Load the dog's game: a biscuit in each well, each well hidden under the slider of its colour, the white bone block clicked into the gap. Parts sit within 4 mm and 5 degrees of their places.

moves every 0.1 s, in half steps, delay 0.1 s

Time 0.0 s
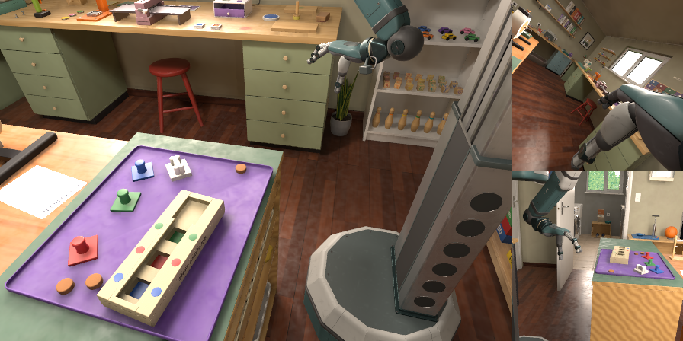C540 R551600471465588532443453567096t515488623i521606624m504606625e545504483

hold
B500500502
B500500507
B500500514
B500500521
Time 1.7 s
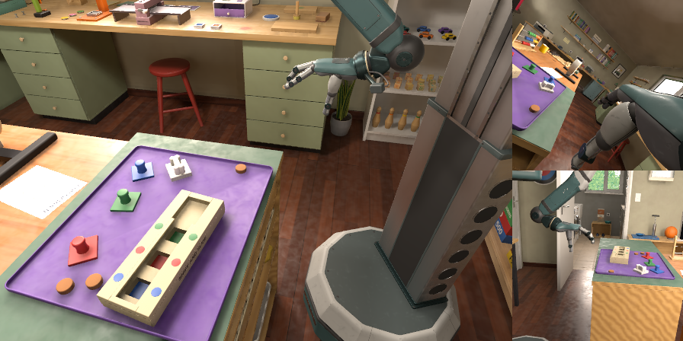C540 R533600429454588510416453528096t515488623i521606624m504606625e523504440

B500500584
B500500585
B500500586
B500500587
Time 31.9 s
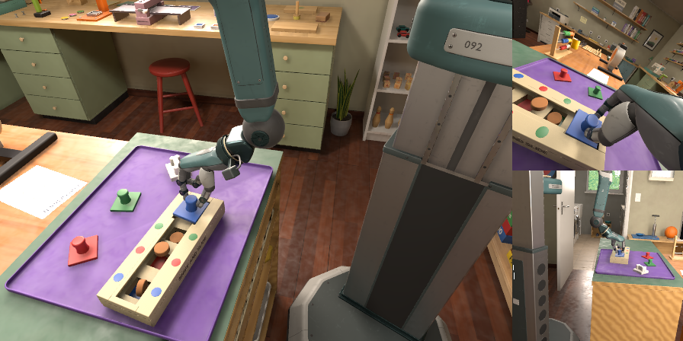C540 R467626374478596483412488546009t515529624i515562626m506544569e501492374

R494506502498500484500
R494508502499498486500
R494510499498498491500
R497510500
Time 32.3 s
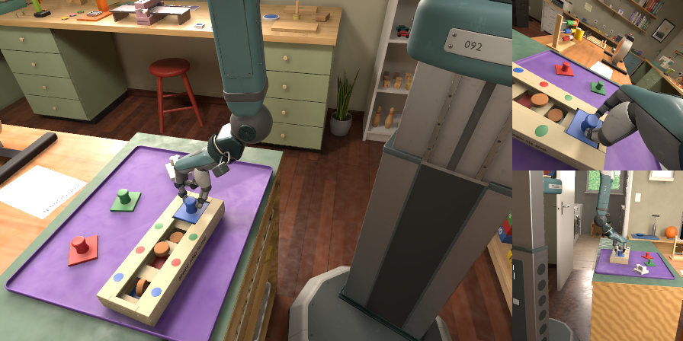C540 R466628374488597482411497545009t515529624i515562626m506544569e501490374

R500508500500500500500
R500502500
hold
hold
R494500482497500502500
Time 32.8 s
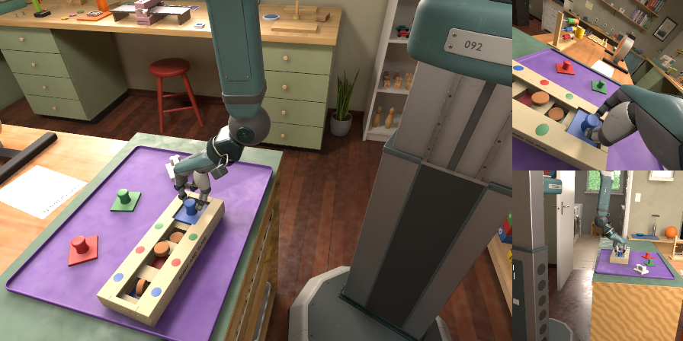C540 R466629374488597481411497545009t515529624i515562626m506544569e501491374

R485500464492500503500
R479500446489500506500
R477502437488500507500
R474502429488500507500
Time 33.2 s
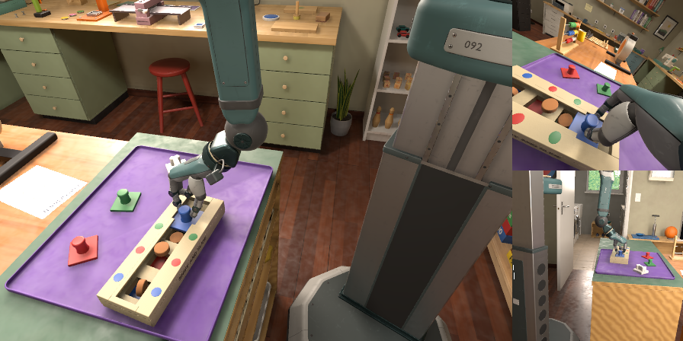C540 R462629365485596476411497545009t515529624i515562625m506544569e500492367

R472500428485500507500t500504499m500500499
R472500428485500507500
R471500426486498508500
R473502425485498509500i501494498
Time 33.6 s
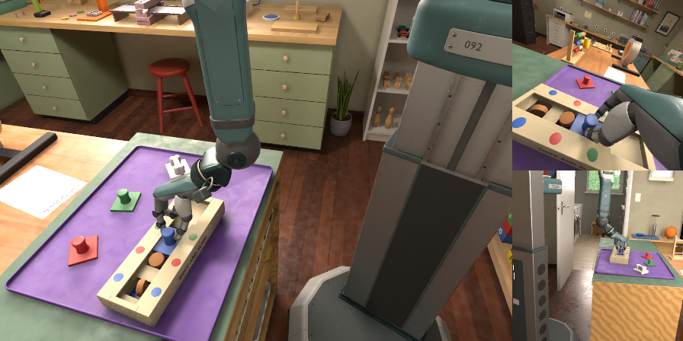C540 R456629350480592466411498545008t514529624i515562625m506544568e499495357

R474502427485500509500t501503499
R475500431485500507500t501503499i501497499m500500499
R481500446488500504500t500498501i499503501m500500506
R491500472t500501500i500500501m500500505
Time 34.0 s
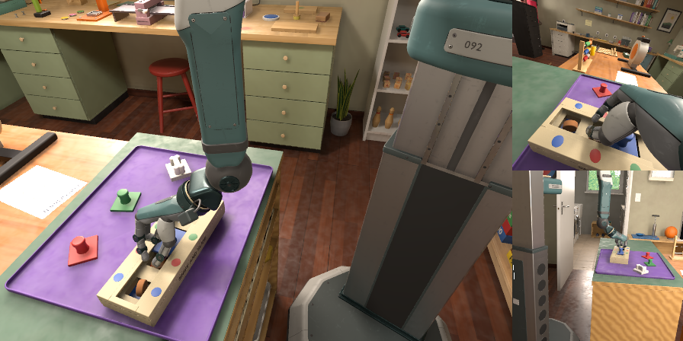C540 R451629335476587457411498545001t515534623i516557624m506544568e499498348

R498500491498500501500t500505499i500496499m500500501
Rt500499501i500501501m500500499
Rt500498501i500502501m500500502
R498498497508492497500m500500502
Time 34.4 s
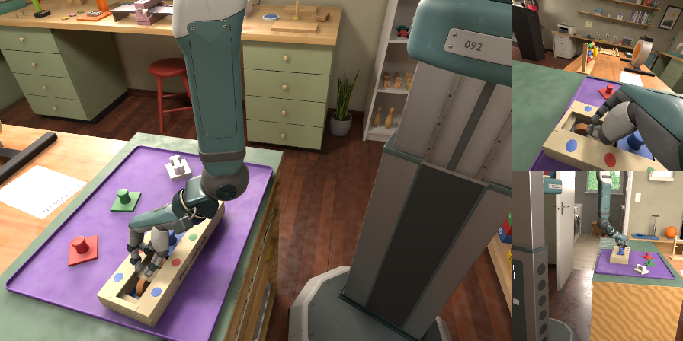C540 R450629333475586455411498545002t515533624i516558625m506543572e499499348

R497498492518482494500i499502500m500500502
R496498491527474492500t500499500i499503500m500500501
R494498489528468491500t500499500
R493496488530466490500m500500501
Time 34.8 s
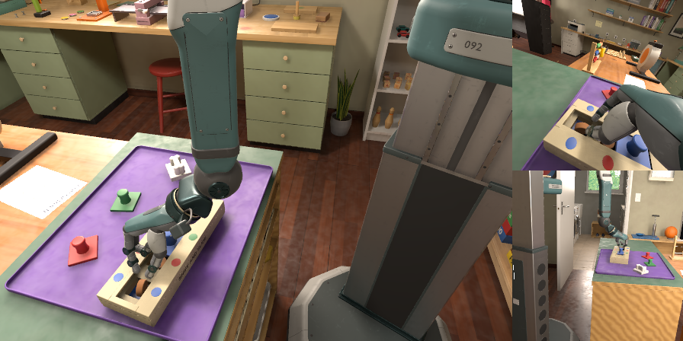C540 R450629332485592465405496532004t515532624i515561625m506543574e500495346

R494496489530466490500
R496498488528464491500i500501500
R495498486528464491500
R495498486527462489500
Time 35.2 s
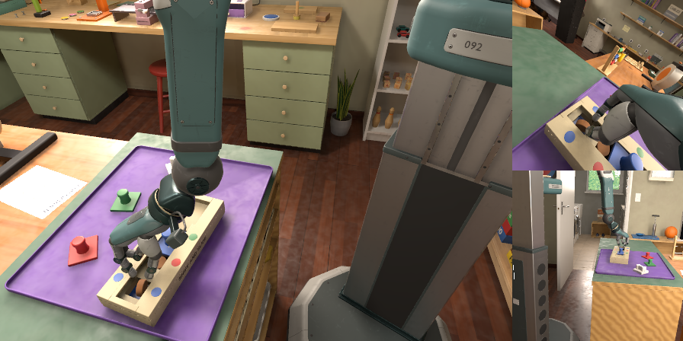C540 R449629330499599486400500502005t515532624i515562625m507543574e500492344

R496500488526462491500
R496500488526462491500
R496500488524462492500
R496498488521464491500
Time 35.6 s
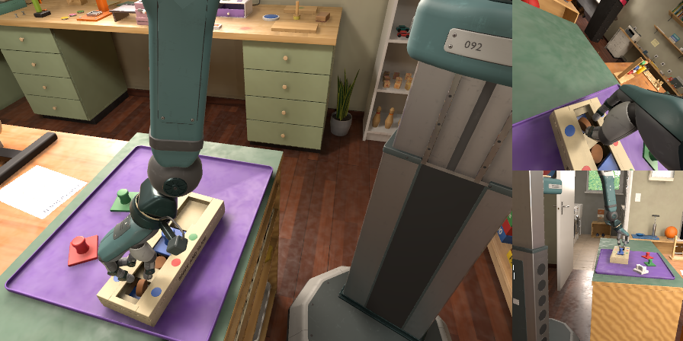C540 R448629329507600504403507478006t515532624i515562625m507543574e501491342

R497500490518470491500
R500498493512480496500
R500500497
R500500500502498499500
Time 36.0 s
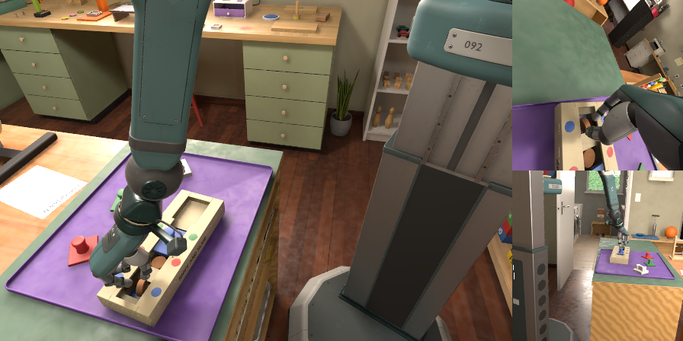C540 R448629328509598517409515462006t515532624i515562625m507543574e501491340

R500500500
hold
hold
R500504500
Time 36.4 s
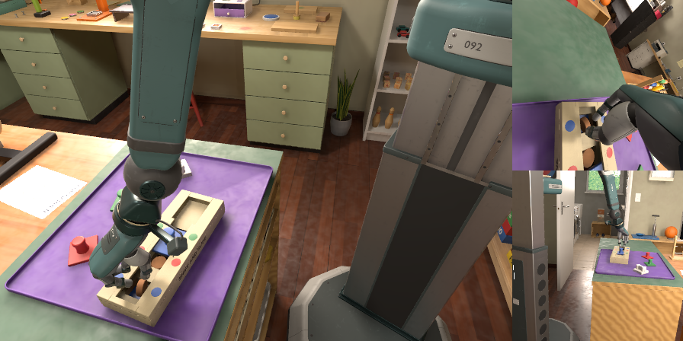C540 R448629328510598517409516461006t515532624i515562625m507543574e501491340

R500510500
R500514500
R500514500
R500512500
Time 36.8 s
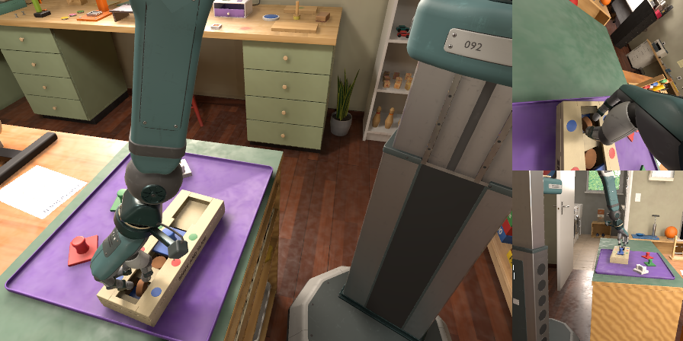C540 R448632328510598517409516461006t515532624i515562625m507543574e501493340

R499508498
R500506500
hold
hold
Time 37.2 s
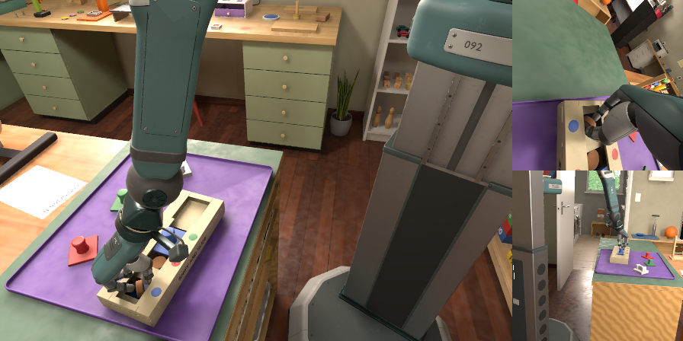C540 R448633328510598517409515461006t515532624i515562625m507543574e501495340

hold
Rt500504500i500496500
hold
Rt500504500i500495500
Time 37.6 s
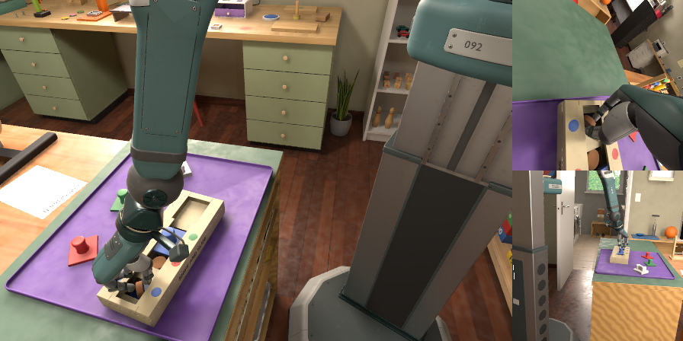C540 R448633328510598517409515461002t515534624i516560626m507543574e501495340

Rt500501500i500499500
Rt501504498i501495498m500500498
Rt501506498i501494498m500500497
Rt500507498i501493498m500500497
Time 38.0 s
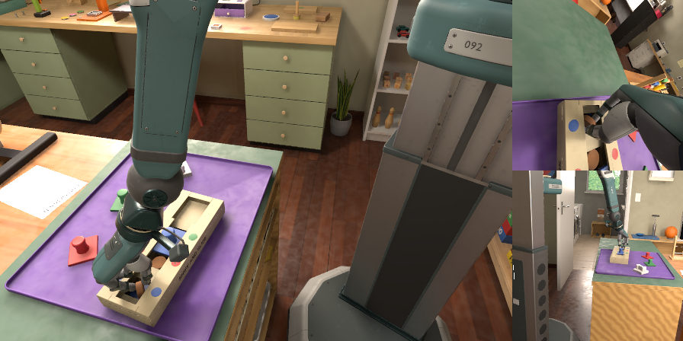C540 R448633328510598517409515461001t515535624i516558625m507544573e501495340

Rm500500497
Rm500500497
Rm500500497
hold
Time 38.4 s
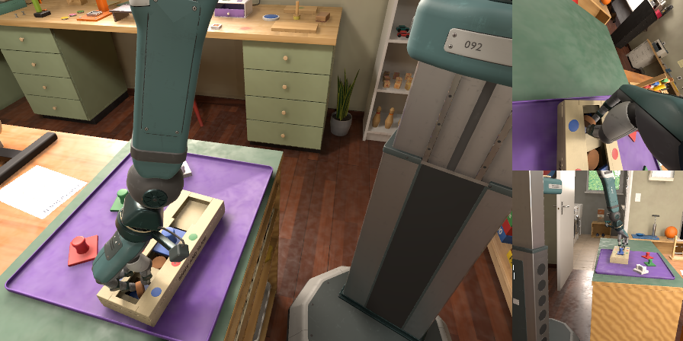C540 R448633328510598517409515461001t515535624i516558625m507544569e501495340

R500496500t501506499m500500497
R500480500
R497462500
R488450504502496506500t501506498m500501498
R477452510506490511500
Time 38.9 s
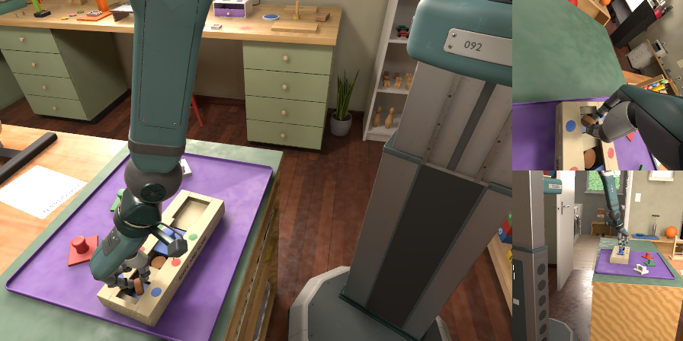C540 R447627328509598517409515461001t515535624i516558625m507544566e501488341

R461468518509486516500
R449488522512482519500
R444500525514480522500
R445504527515480523500
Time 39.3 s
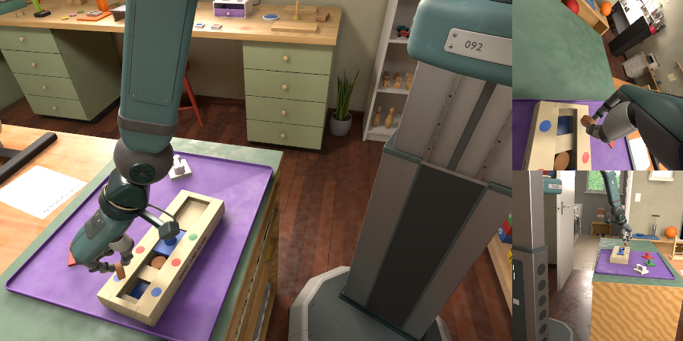C540 R436622332492596525414506450001t515535624i516558625m507545565e501489343

R447508526517480522500
R450518523516482521500
R462540516512488516500
R480560510507492510500
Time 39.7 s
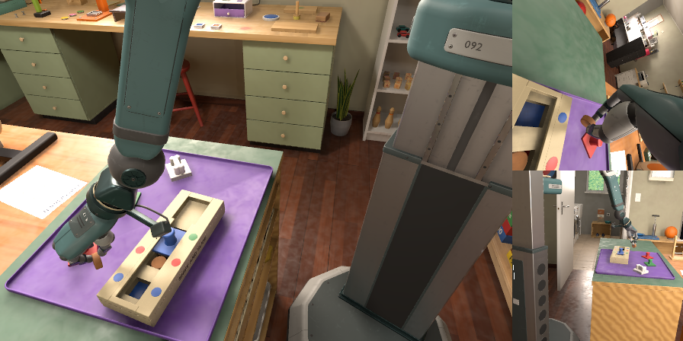C540 R426624337476591533419501441001t515535624i516558625m507545565e500498346

R492560503
R498546501
R500524500
hold
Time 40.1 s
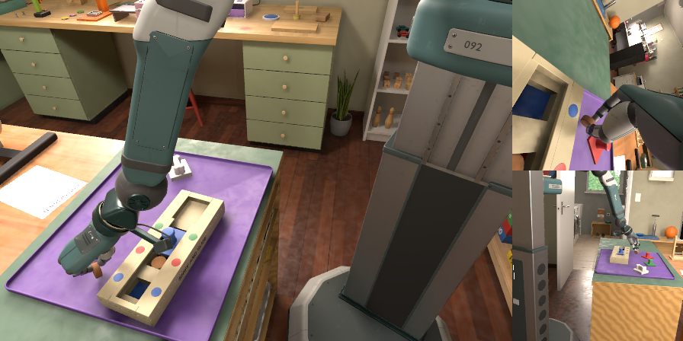C540 R424635338473590534421500439001t515535624i516558625m507545565e500509346

hold
R500500497t501504499i501495499
R498500497t500501500i500498500
R495500496t500499500i500501500
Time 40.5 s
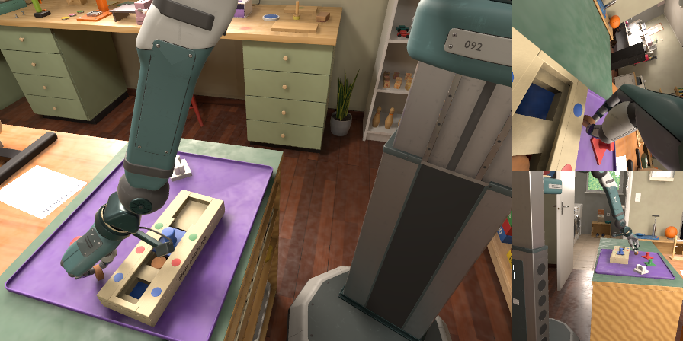C540 R424636338473590534421500439001t515535624i516558626m507545565e500509346

R494500495t500497500i500503500
R491500492t500495500i499505500
R488500491500498500500t500485500i499515499m500498503
R487500490t500488500i499512499m500499505
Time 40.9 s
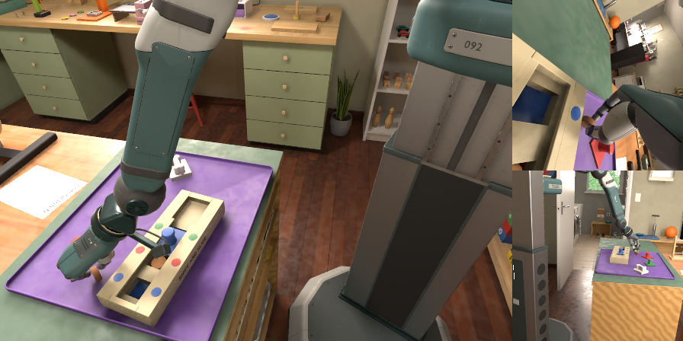C540 R422636336473590534421500438011t515528624i515565626m507544566e500510345

R488500491m500501504
R490500493t500498500m499500506
R490500493500498500500
R492500493
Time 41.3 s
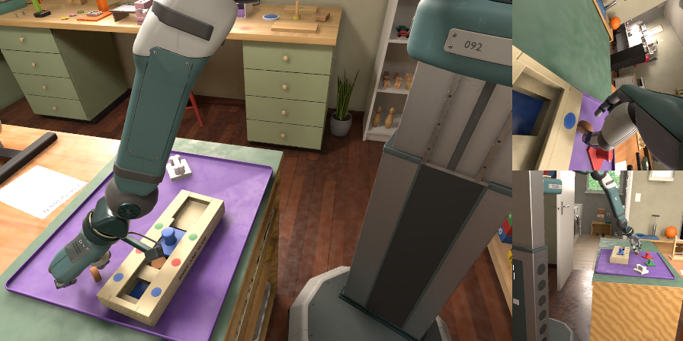C540 R420636335473590534422500438023t515520624i515573625m506543573e501512345

R495498494
hold
R499500498m500500501
hold
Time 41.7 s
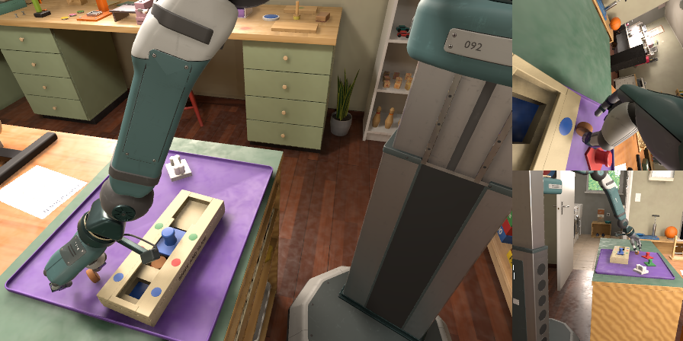C540 R419636334473590534422500437023t515520624i515574625m506543573e501513344

hold
hold
hold
hold
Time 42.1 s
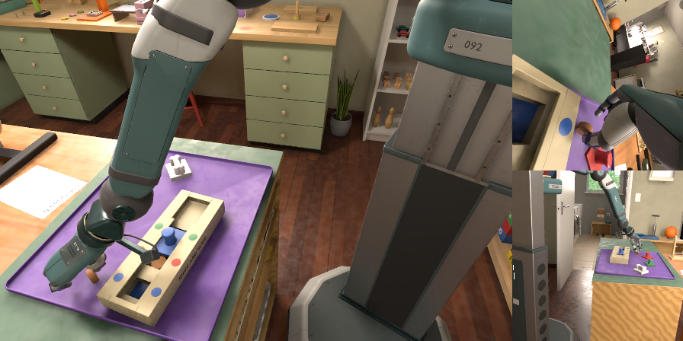C540 R419636334473590534422500437023t515520624i515574625m506543574e501513344

hold
hold
hold
hold
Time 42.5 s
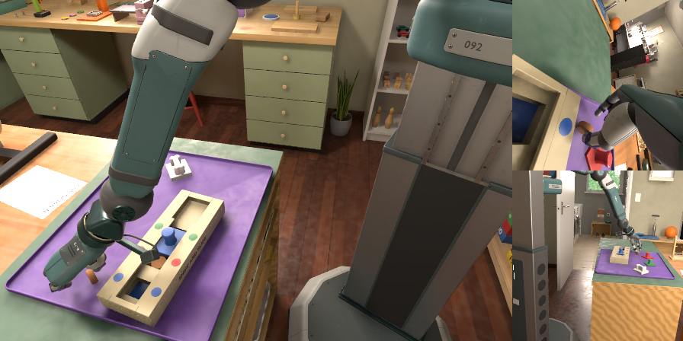C540 R419636334473590534422500437023t515520624i515574625m506543574e501513344

hold
R496500498
R492500496
R488500494
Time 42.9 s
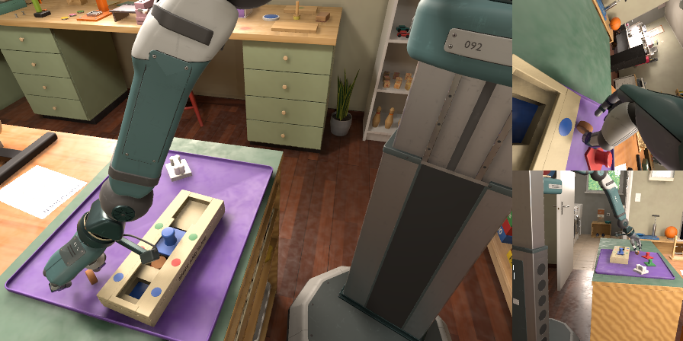C540 R418636334473590534422500437023t515520624i515574625m506543574e501513344

R487500493
R488498491500498500500
R492498493
R495500496
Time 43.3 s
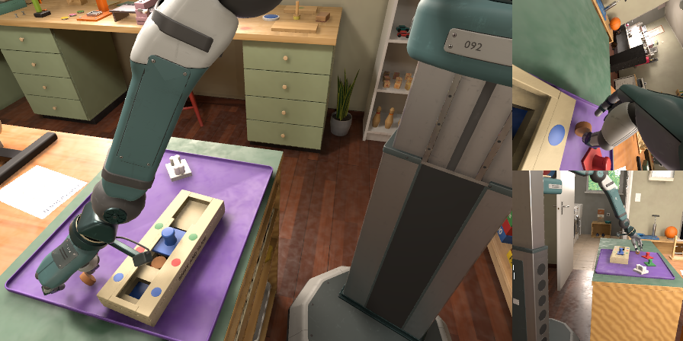C540 R416636332473590534423500437023t515520624i515574625m506543574e501515344

hold
hold
hold
R508506501t500499500
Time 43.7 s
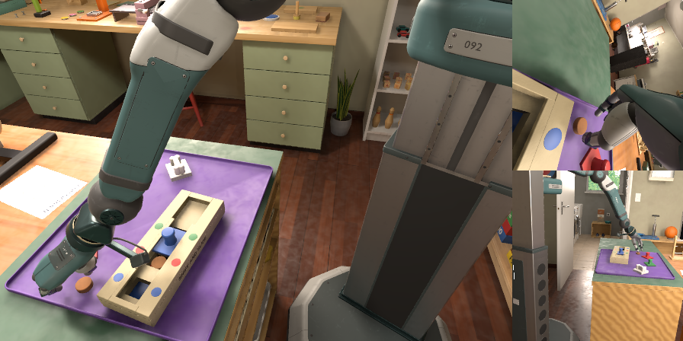C540 R416636332473590534423500437023t515520624i515574625m506543574e501516344

R517512502
R514518502
R508520501
R503514500
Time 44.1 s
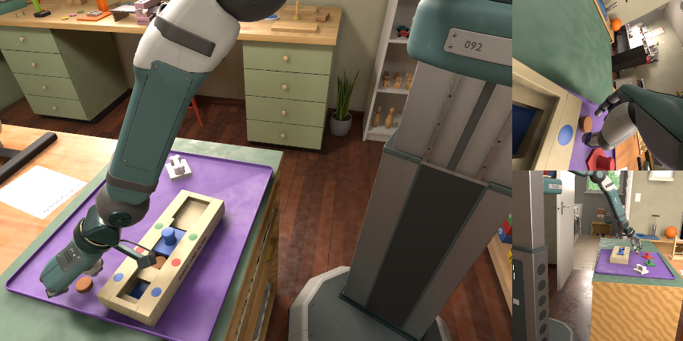C540 R418639332473590534423500437023t515520624i515574625m506543574e502517344

hold
hold
R500500500
Rt500506500i500495500
Rt500502500i500499500
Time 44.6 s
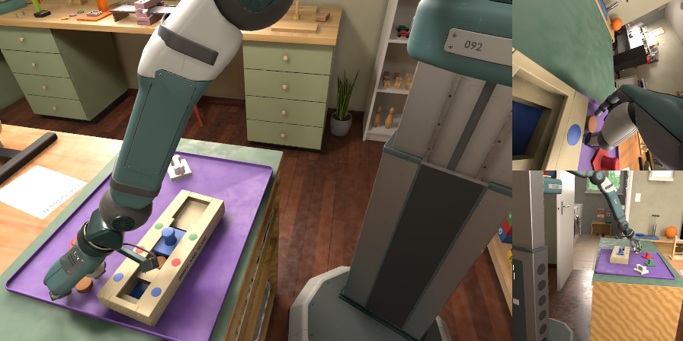C540 R418640332473590534423500437023t515520624i515574625m506543574e502518344

Rt501506499i501496500m500501499
Rt500504500i500496500m500501500
Ri500491500
Rt500503500i500496500m500500501
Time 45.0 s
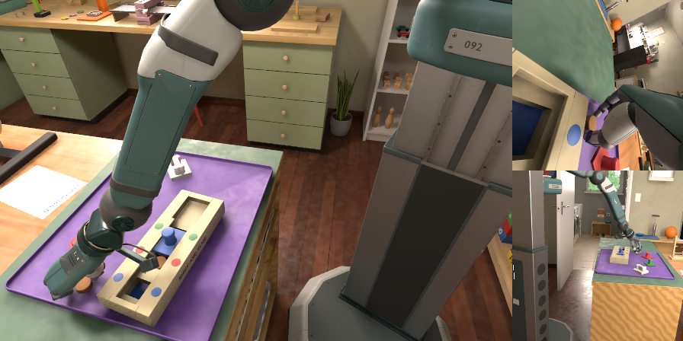C540 R418640332473590534423500437015t515526624i515569625m506544573e502518344

Rt500501500i500501500
Rt500504499i500498499
Rt501506499i501494499m500500497
hold
Rm500500497
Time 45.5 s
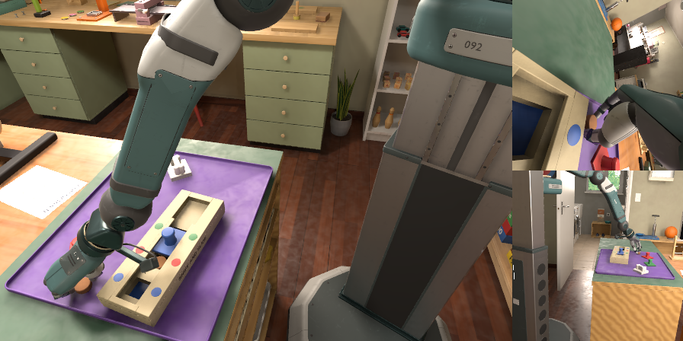C540 R418640332473590534423500437013t515527624i516566625m506544572e502518344

Rt500506499i500494499m500500497
Rm500500497
R500496500m500500497
R500474500
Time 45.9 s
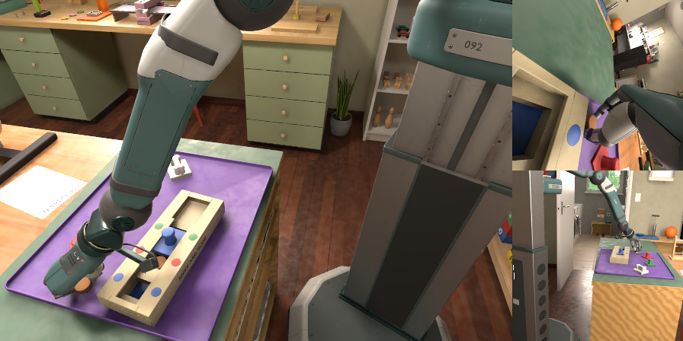C540 R418640332473590534423500437012t515527624i515566625m506544568e502518344

R503448500m500500497
R522432496500498500500
R550432492500496500500
R580456486500494500500m500501499
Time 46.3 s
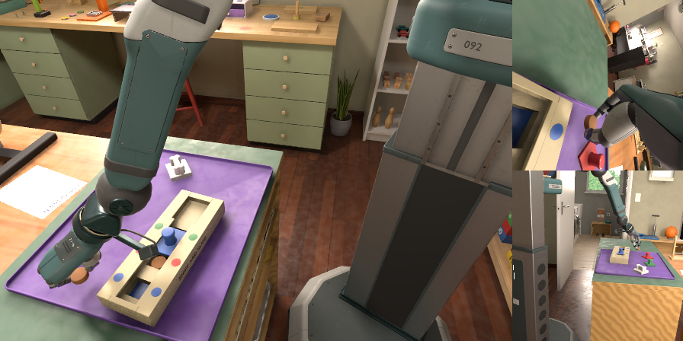C540 R423627331472590533423500436012t515527624i515566625m506544566e500501343

R603484484500494500500
R609506482499492498500
R598514483500492497500
R563526490
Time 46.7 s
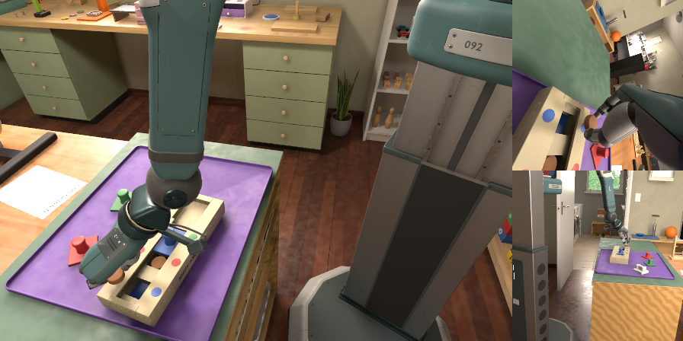C540 R446627327470590532427500431013t515527624i515566625m506545565e501492338

R529536495500498500500
R507526500
R502510499
hold
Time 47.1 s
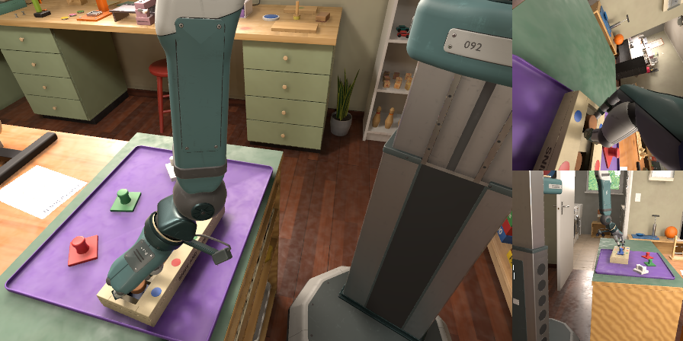C540 R448631327470590531427500431013t515527624i515566625m506545565e501496338

hold
Rt500505499i501495499
Rt500502500i500498500
Rt500499500i500501500
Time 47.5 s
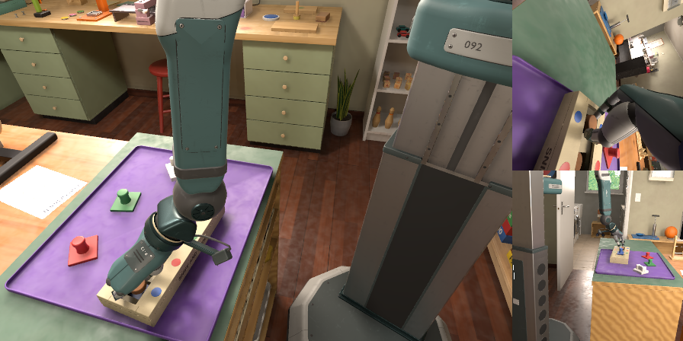C540 R448631327470590531427500431014t515527625i515567626m506545565e501496337

Rt500497500i500503500
Rt500495500i500505500
hold
Rm500499503
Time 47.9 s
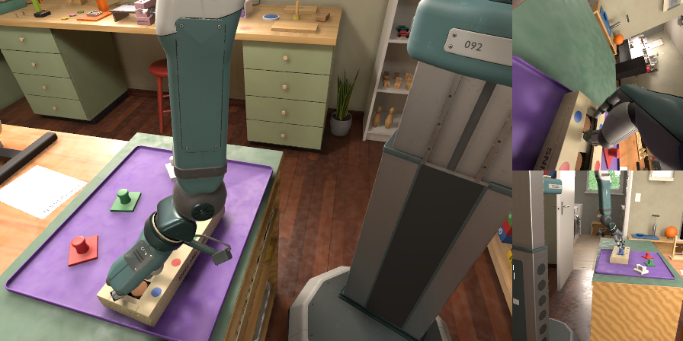C540 R448631327470590531427500431020t515523625i515571626m506545565e501496337

Rm500500506
Rm500500506
Rm500500505
Rm500499503
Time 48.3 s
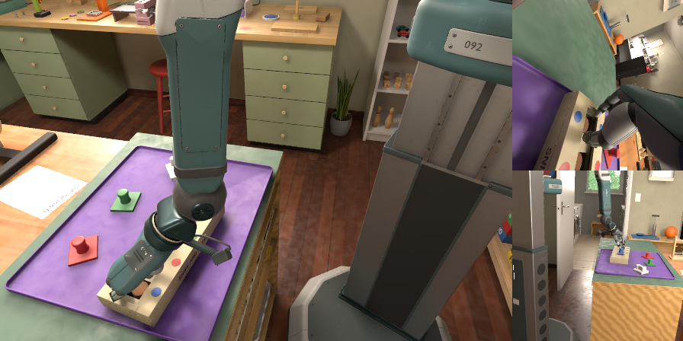C540 R448631327470590531427500431021t515522625i515572626m506544571e501496337

Rm500500502
Rm500500502
R500496500t500495500i500504500
R501474504499504498500t500491500i500508500
R504452515495510496500
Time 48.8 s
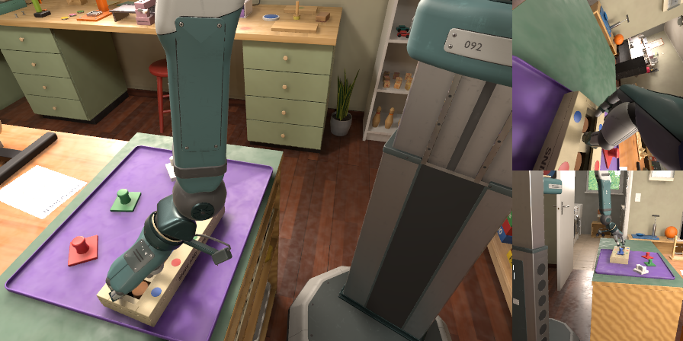C540 R448629327470590531427500432027t515518625i515576626m506543574e501494338

R514446547488524491500
R525454579483536488500
R531476597480544487500
R530496598481544489500
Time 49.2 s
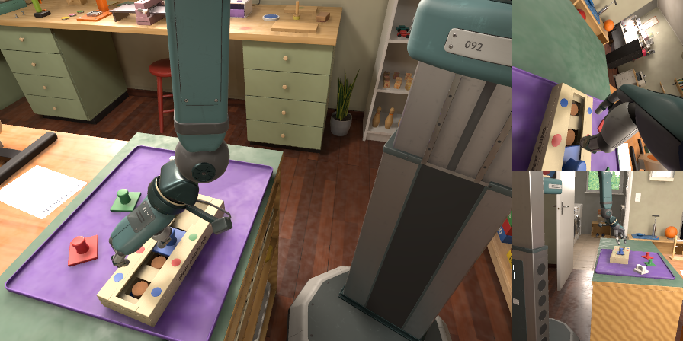C540 R453620341484595526413499451033t515513625i515580626m506544574e501483347

R524512577486536491500
R516516553490526493500
R509514528495514496500
hold
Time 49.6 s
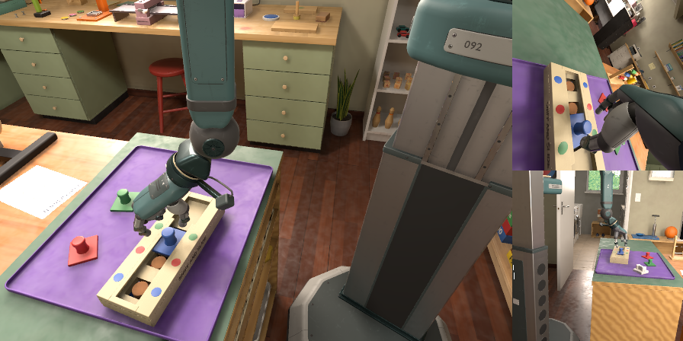C540 R457623352493598520405500469034t515513625i515580626m506544574e500483354

hold
hold
R498510501t500513500i500488500
R498522501
R500526500t500513500i500486500
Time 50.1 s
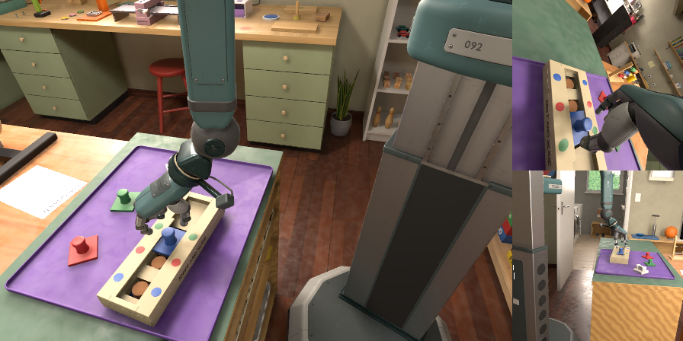C540 R457625353493598520405500469020t515522625i515572626m506544574e500486355

R500524500t500512500
Rt500506500i500492500
R500504500t500501499i500496499
Rt501502499i501493498m500500499
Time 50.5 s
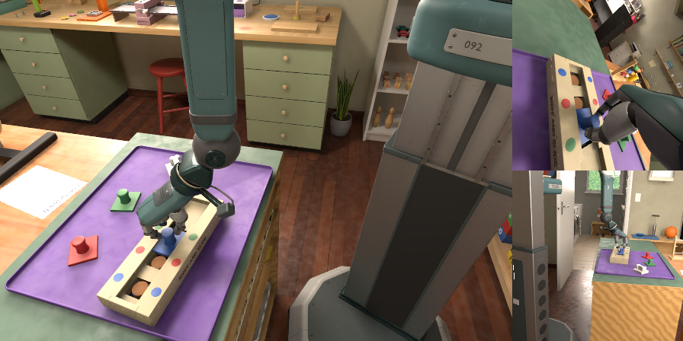C540 R457628353493598521405500469010t515529625i515564626m506544574e500489355

Rt501506498i501492497m500500497
Rt501507498i501493498
Rt501508498m500500497
R500500497t500509498i501492498m500500497
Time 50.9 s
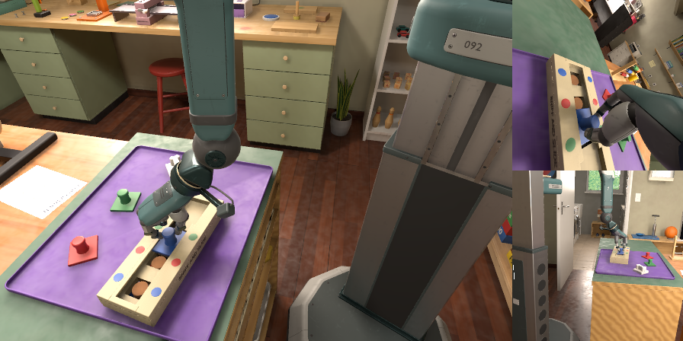C540 R457628353493598521405500469009t515529624i515562625m506544571e500489355

R493500480497500500500t501510498i502491498m500500497
R484500459493500498500m500500497
R477500440492500496500i502490497m500500497
R471500429489500496500m500500497
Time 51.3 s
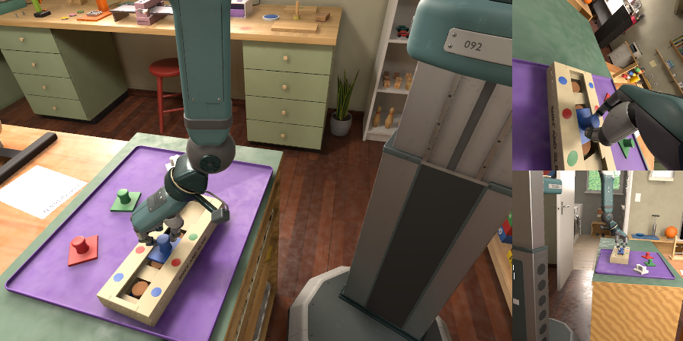C540 R453629343495599516405500469009t515529624i516563626m507544567e500489350

R469500423489500496500
R470498425490500497500i501490497m500500497
R478498439492500499500
R484500457494500499500
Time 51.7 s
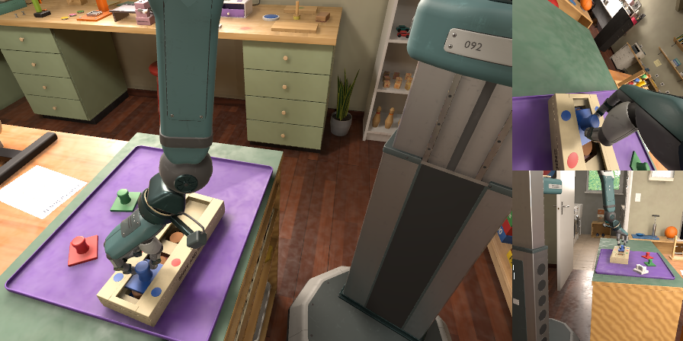C540 R448628329497600509405500469009t515529624i516562626m507544564e501491342

R493500478m500501499
hold
hold
R500500497
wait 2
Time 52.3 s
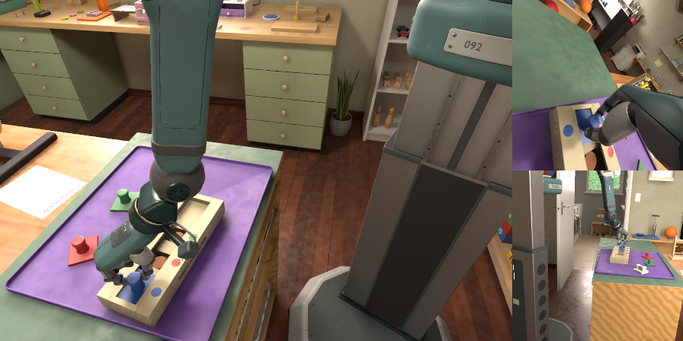C540 R447628328497600509405500469009t515529624i515562625m507545563e501492341

R500498497t501505499i501495499
Rt501500500i501500500
Rt500498500i500502500
R500494500t500496500i500504500
R497474502501498502500t500490500i499511500m500500502
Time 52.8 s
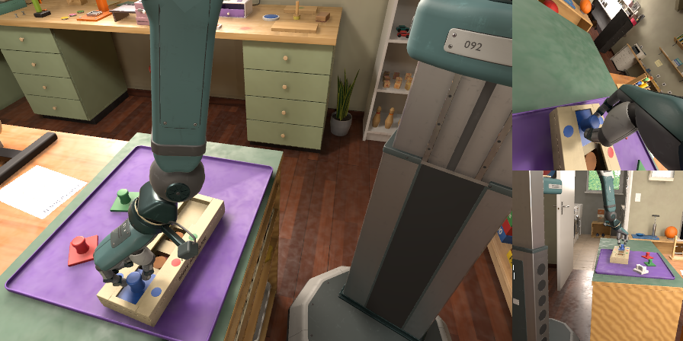C540 R447627328497600509405500469015t515526625i516566626m507545563e501491341

R488452507504496502500t500484500i499517500m500499506
R461444525509492506500t500488500i500513500m500500506
R434450545514492505500m500500506
R414468558515492506500t500499500m500500505
